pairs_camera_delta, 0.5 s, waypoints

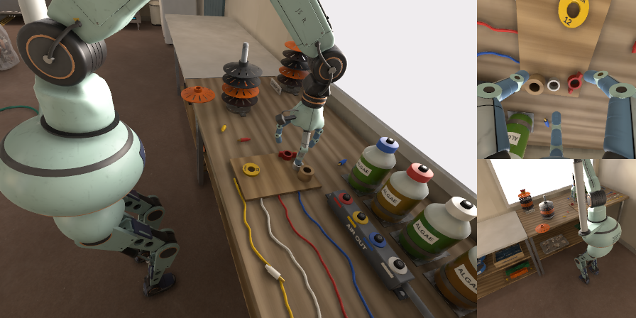R 173 -35 696, -10 73 67, 8 -67 74, 97, tips 0 -57 147, 49 28 147, -49 28 147. Base. Camera 1324, 10 -73 -67

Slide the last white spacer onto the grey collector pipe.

position x=-7 y=+56 z=+44 rotation rx=-0.3 ry=+0.5 rz=-0.1 grip=+1 thumb thumb_x=+0 thumb_y=+0 thumb_z=+0 index index_x=+0 index_y=+0 index_z=+0 middle middle_x=+0 middle_y=+0 middle_z=+0 | base forward=+0 left=+0 turn_left=+0.0
